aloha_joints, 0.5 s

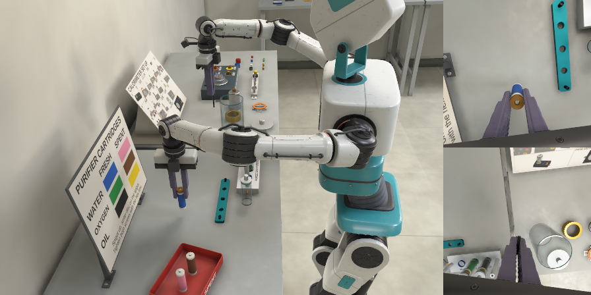R joints 110 30 -96 62 -76 102 -140, 570 -239 254, 0 0 -100, -12 -99 0, 4. L joints 104 27 -115 70 -72 77 -44, 572 198 94, 1 0 -100, -99 -13 -1, 23. Torso joints 380. Base. Camera 136 1225 995, 22 -80 -55, -97 -23 -6
[1.810, 0.471, -2.007, 1.224, -1.256, 1.340, -0.769, 0.18, 1.922, 0.524, -1.683, 1.084, -1.335, 1.773, -2.452, 0.03, 0.380, 0.000, 0.000, 0.000]

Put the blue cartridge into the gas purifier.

[1.882, 0.347, -1.981, 1.444, -1.234, 1.321, -0.446, 0.11, 1.922, 0.525, -1.683, 1.085, -1.335, 1.773, -2.452, 0.00, 0.380, 0.000, 0.000, 0.000]
